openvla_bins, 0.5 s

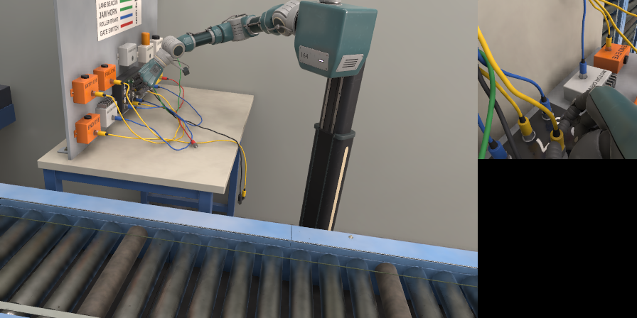R -402 -271 1669, -76 42 49, -9 69 -72, 2, tips 20 36 107, 18 60 109, 6 45 63, -10 43 56, -22 42 51. Base. Camera 1486, 9 -90 -43

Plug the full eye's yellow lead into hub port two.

121 126 128 128 122 123 0 128 128 128 128 128 128 128 128 128 128 128 128 128 128 128 128 128 128
